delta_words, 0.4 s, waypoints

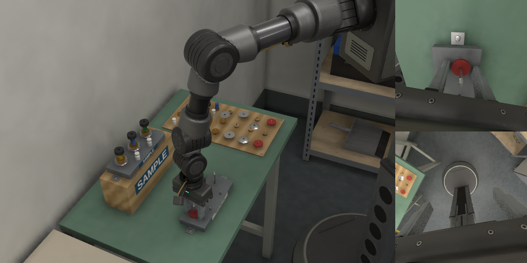R 556 647 1511, 0 100 0, 93 0 37, 110. L -67 1094 943, 0 100 0, -80 0 61, 41. Base. Camera 1125, -3 64 77, 100 5 0

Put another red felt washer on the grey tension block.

R right 0 L right 7 up 65 away 11 B501500501
